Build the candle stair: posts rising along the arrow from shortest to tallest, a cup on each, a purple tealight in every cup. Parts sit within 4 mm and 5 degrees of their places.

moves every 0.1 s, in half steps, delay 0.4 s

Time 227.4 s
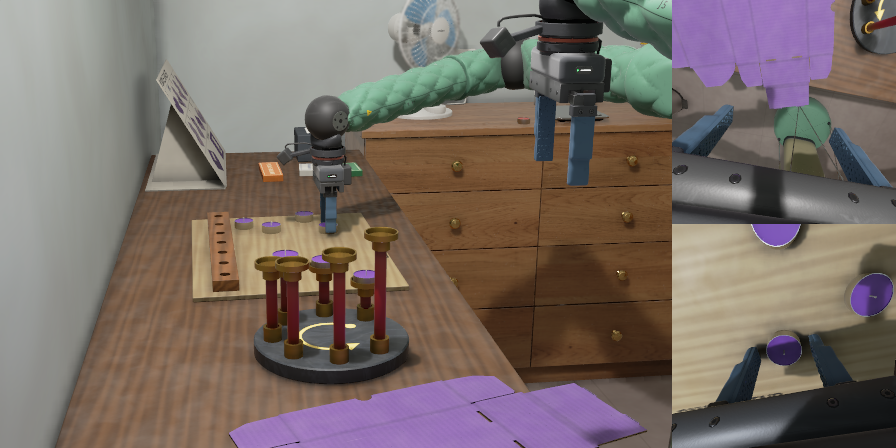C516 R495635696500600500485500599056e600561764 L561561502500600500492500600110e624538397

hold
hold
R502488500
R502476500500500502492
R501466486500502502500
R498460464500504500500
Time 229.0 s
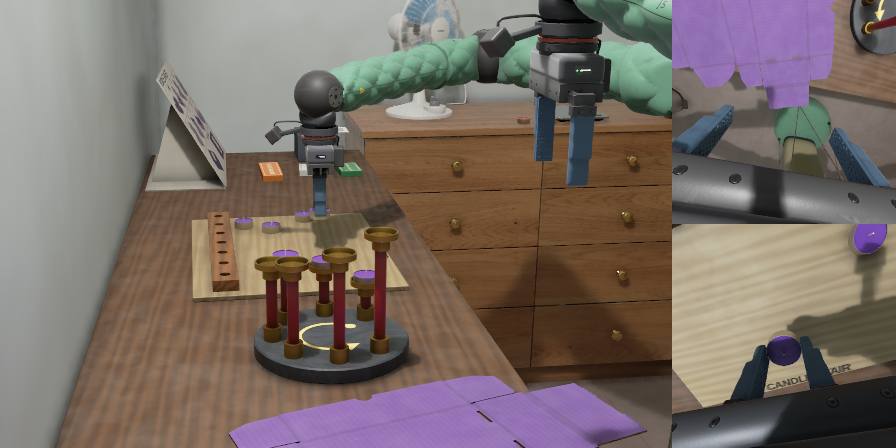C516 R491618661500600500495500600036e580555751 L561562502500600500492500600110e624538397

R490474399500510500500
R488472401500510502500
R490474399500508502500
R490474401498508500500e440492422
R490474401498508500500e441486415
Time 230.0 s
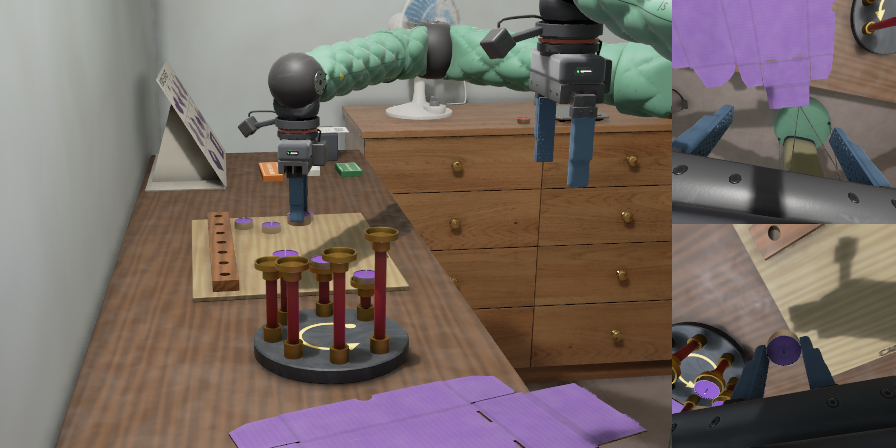C516 R484605605500600500512500599036e547548715 L561562501500600500492500600110e624538397

R490482402500508500500e460492400
R490482401498510502500e463490397
R490484402498510502500
R490490404498508500500
R492496420500506500500
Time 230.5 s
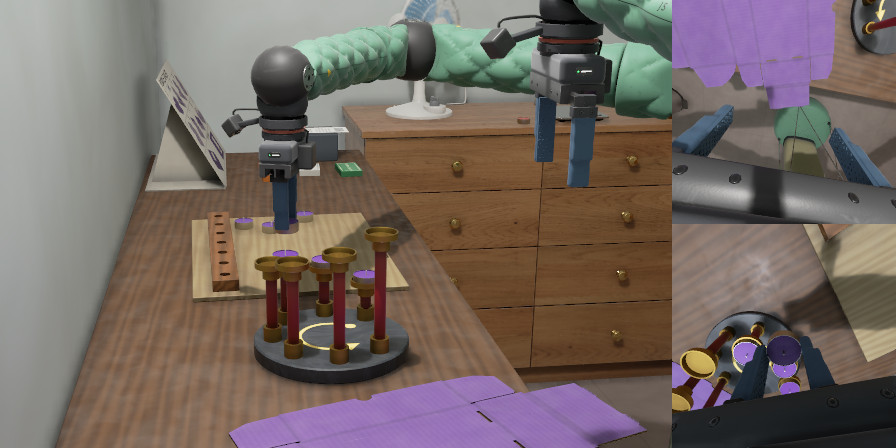C516 R480600577501600500521499598036e535545690 L561562501500600500492500600110e624538397

R495506452500504502500
R500508478
hold
hold
hold
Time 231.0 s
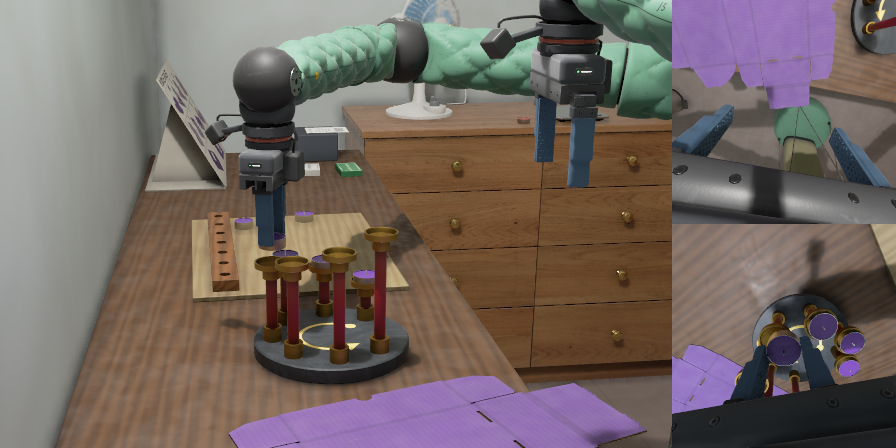C516 R477599554500600501528499596036e530544670 L561562501500600500492500600110e624537398

hold
hold
hold
R503498506
hold
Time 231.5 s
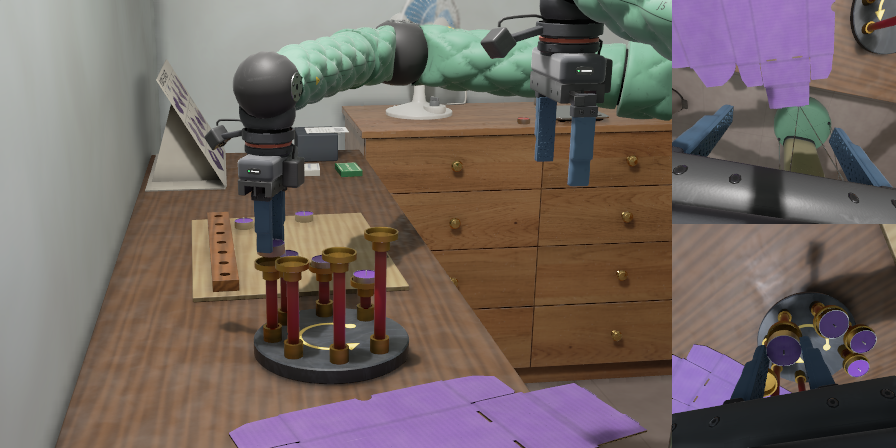C516 R477600553500600500528500596036e529545669 L561562501500600500492500600110e624537398

hold
hold
hold
R500500502
R500504502
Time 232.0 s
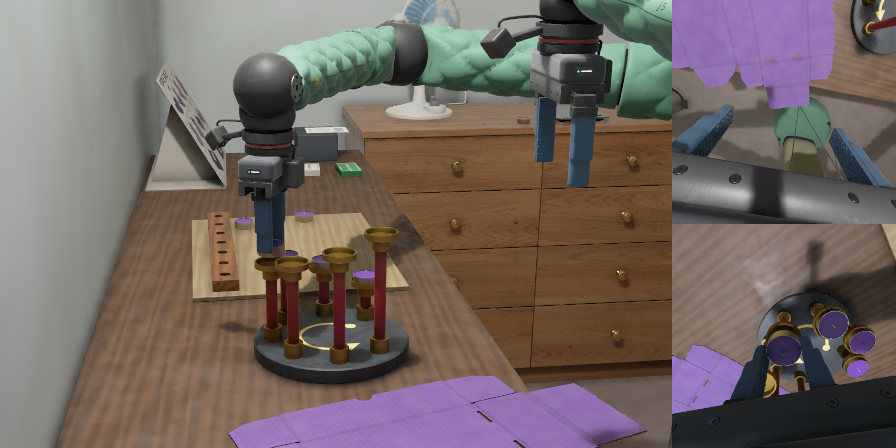C516 R477600553500600500528500596036e529545669 L561562501500600500492500600110e624537398

R502508502
R502508504
R502506504
R502506502
R502508502
R502508502
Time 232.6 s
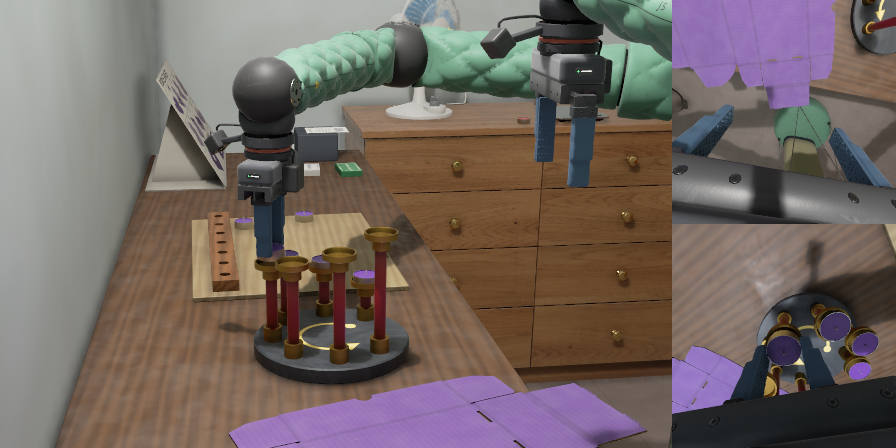C516 R477602553500600500528500596036e529546669 L561562501500600500492500600110e624537398

hold
hold
hold
R500498502500502500520
hold
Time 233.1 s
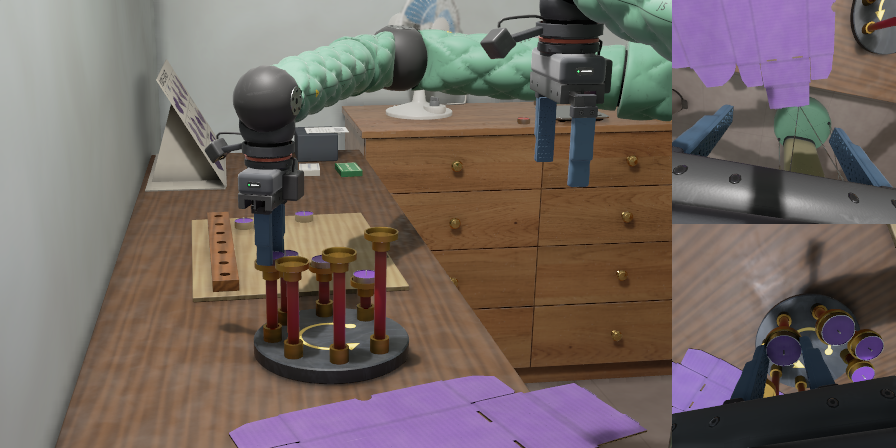C516 R477604553500600500528500596036e529547669 L561562501500600500492500600110e624537398

hold
hold
hold
R502482504
R502466504
R503458508500498500500
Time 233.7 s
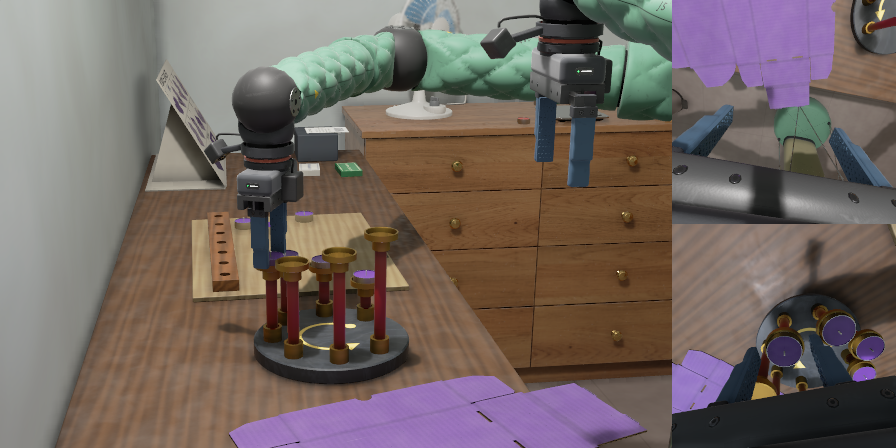C516 R476604553500600500528500596056e529547669 L561562501500600500492500600110e624537398

R502460518
R499470548500496500500
R496486579500494500500
R494500601498492500500e517508571
R495508609498490500500
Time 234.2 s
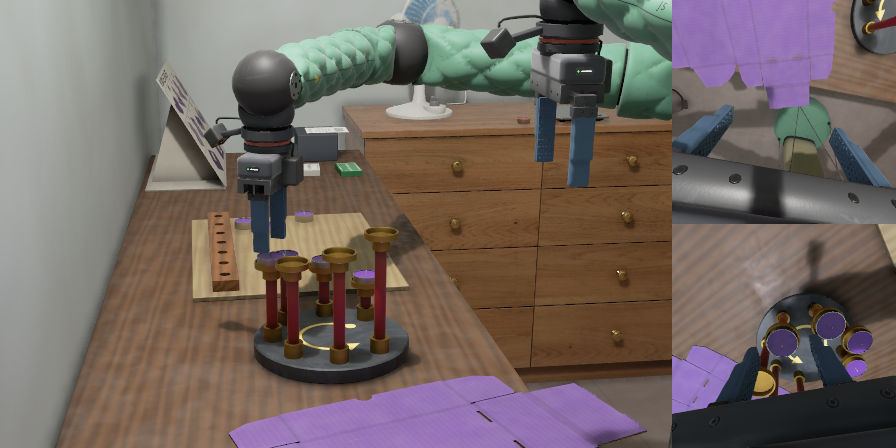C516 R477597555500600500528500596056e530544670 L561562501500600500492500600110e624537398

R497510607500490500500
R495512605502492500500
R493514605500492500500
R495516605500490500500
R493518609500490500500e531516563
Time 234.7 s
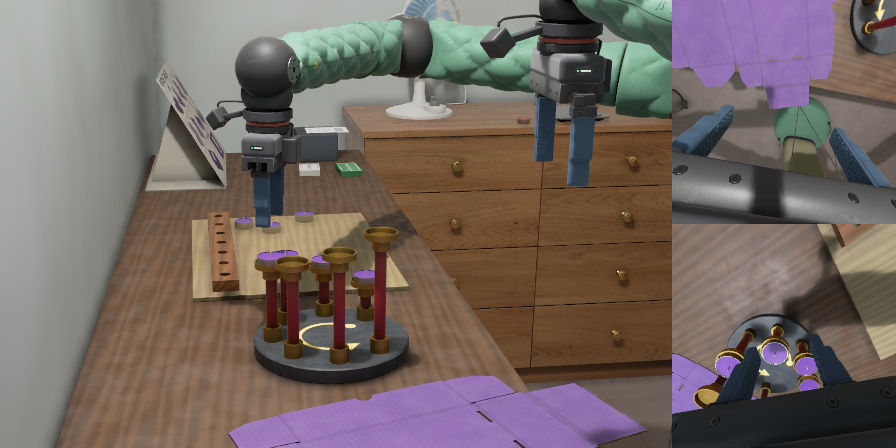C516 R475598584500600500519500598056e536545693 L561562501500600500492500600110e624537398

R495518607500490498500e532510559
R495518607500492498500
R495520609502492500500
R495520607500490500500
R495520607500490500500
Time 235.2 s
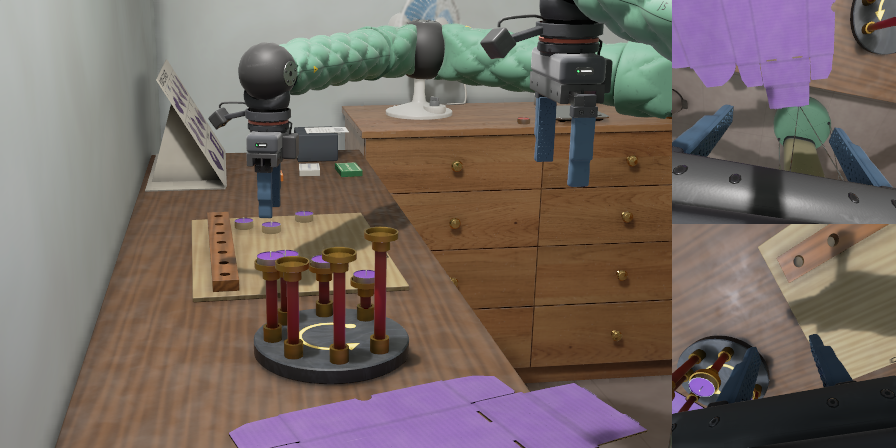C516 R473603610500600500511501599056e546548714 L561562501500600500492500600110e624538397

R493520607500492500500
R495522605500492500500e537512545
R495524605500490500500
R495522605502490502500
R495526605502492500500
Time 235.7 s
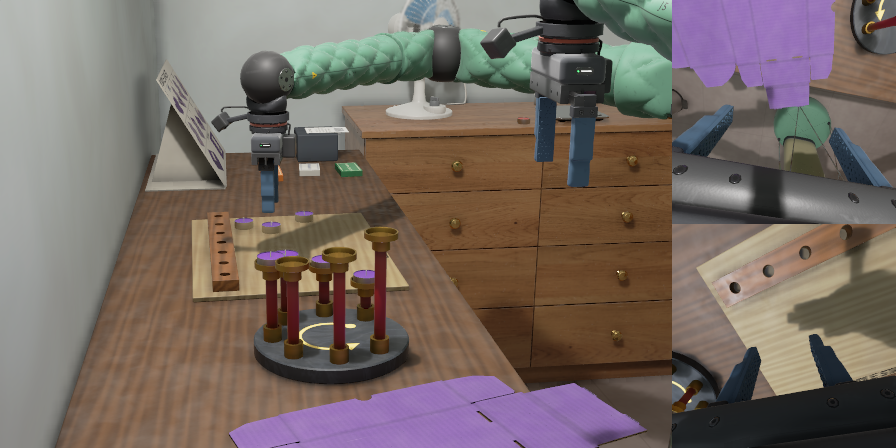C516 R471609640500600499502500600056e559553731 L561562501500600500492500600110e624538397

R492524603500492500500
R493528605500492500500e531514529
R494528603500492500500e528512523
R496530597500490502500e524514518
R496534595500492502500e522516518
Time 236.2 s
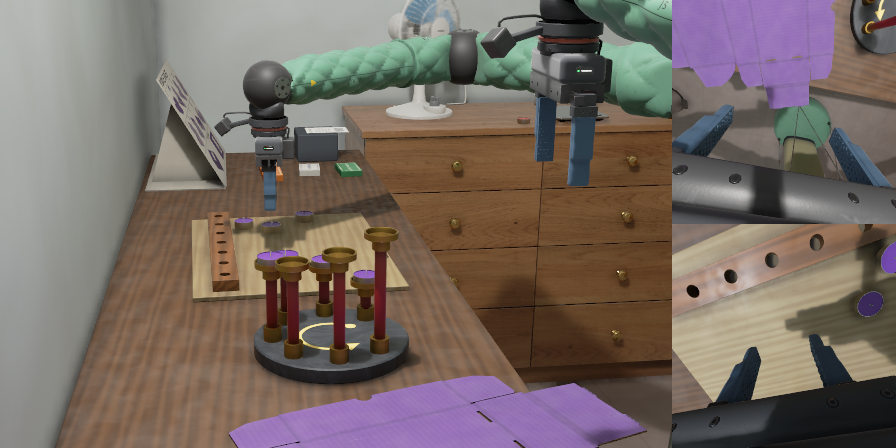C516 R469616669500600500493500600056e571556744 L561562501500600500492500600110e624537397

R497530571502494500500
R498522540
R500514516500498500500
R502502504
hold
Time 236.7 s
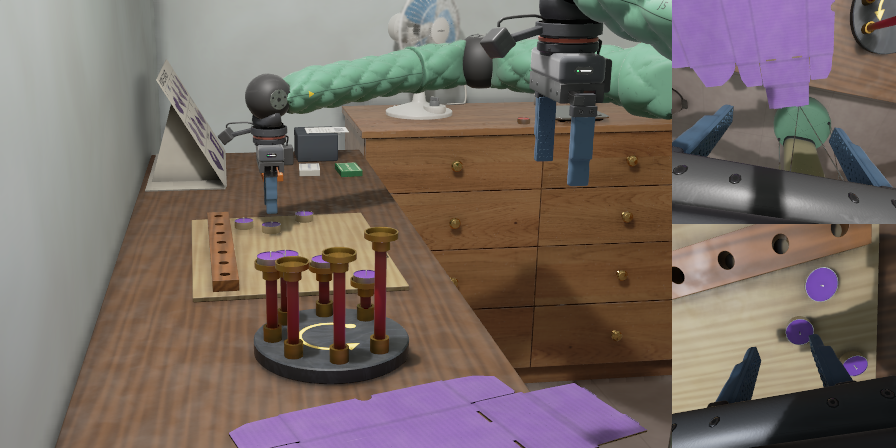C516 R467627695500600500485500599056e580559751 L561561502500600500492500600110e624538397

hold
R502496500
hold
R502496498
R502496496
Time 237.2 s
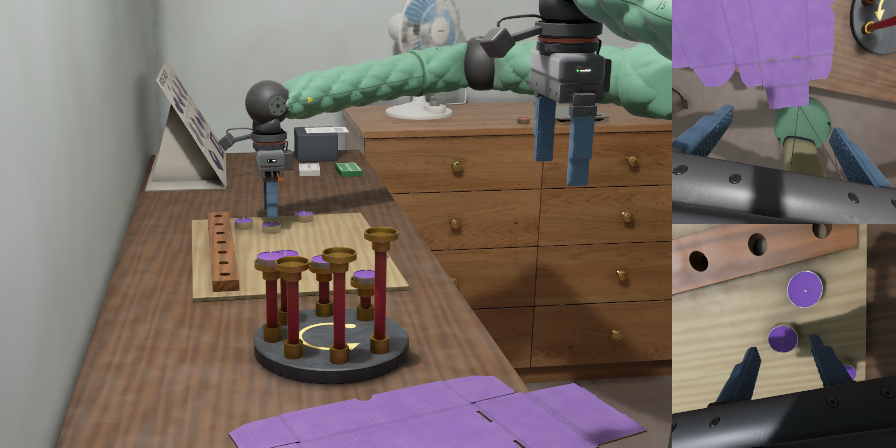C516 R467628697500600500485500599056e581559752 L561561502500600500492500600110e624538397

hold
hold
R502504498
R502512498
R502520500
R502524500
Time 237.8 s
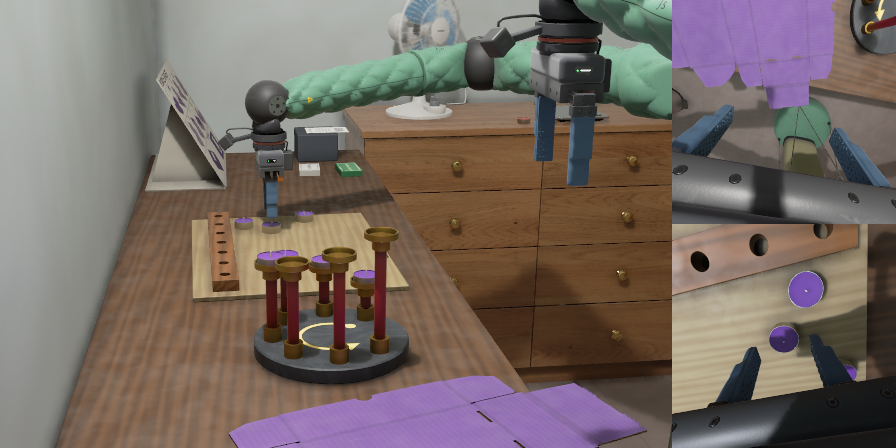C516 R467628696500600500485500599056e580560752 L561561502500600500492500600110e624538397

R502522500
R502514500
R502506498
hold
R502496500
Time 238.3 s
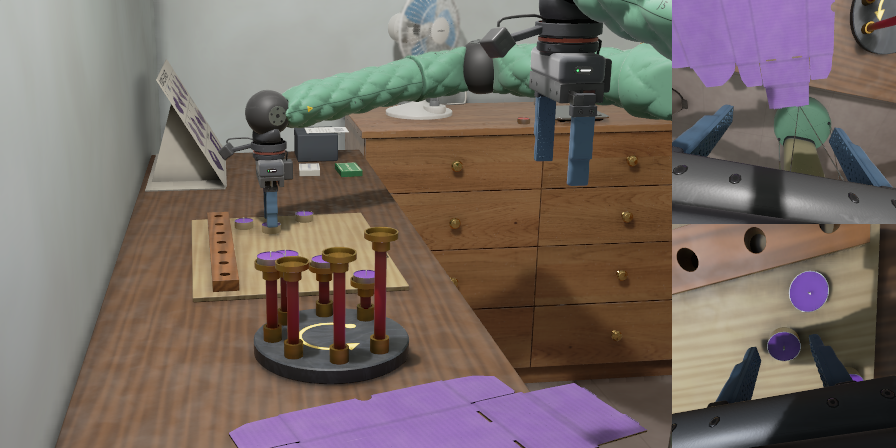C516 R467634696500600500485500599056e580562752 L561562502500600500492500600110e624538397

R502496500500500502475
hold
hold
hold
hold
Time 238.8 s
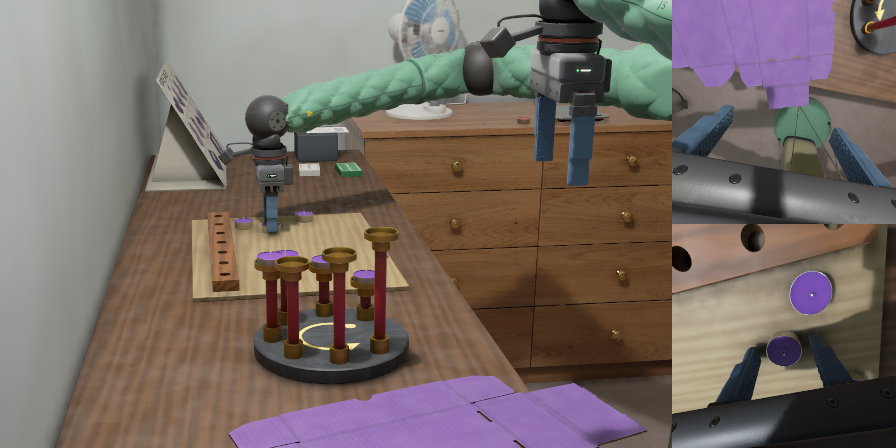C516 R467635696500600500485500599056e580562752 L561561502500600500492500600110e624538397

hold
R502488500500500500492
R502476500
R505464485
R506460463
R510458437
R511460414e461486470
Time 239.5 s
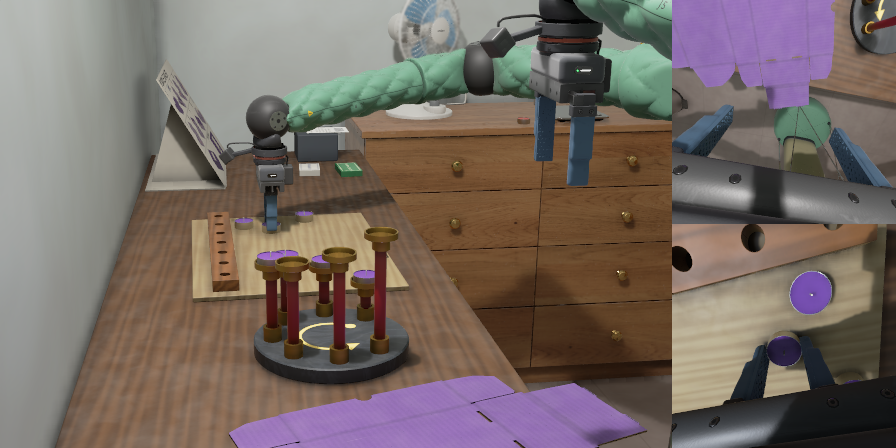C516 R467634696500600500485500599036e580562752 L561562502500600500492500600110e624538397

R512462402e456486464
R514462398e454490460
R514464400e454492458
R514466400e453492456
R516468398e451494453
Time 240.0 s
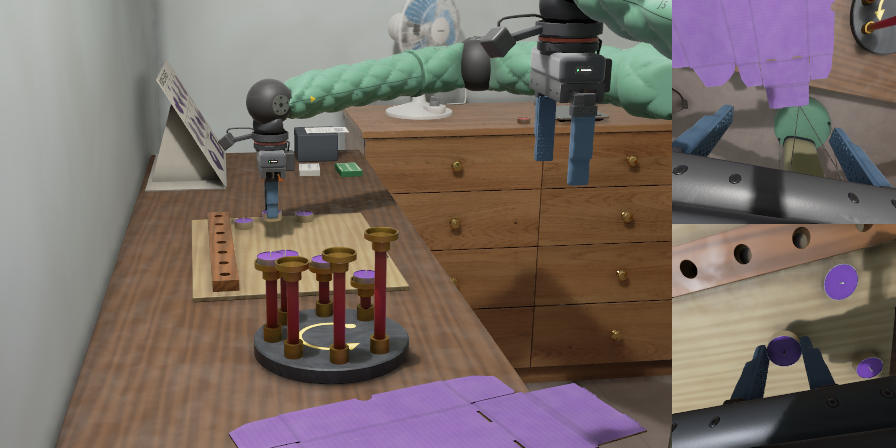C516 R468624681500600500485500599036e575558747 L561561502500600500492500600110e624538397

R514468398e446492445
R514470396e446490441
R516470398
R516470400
R514470398
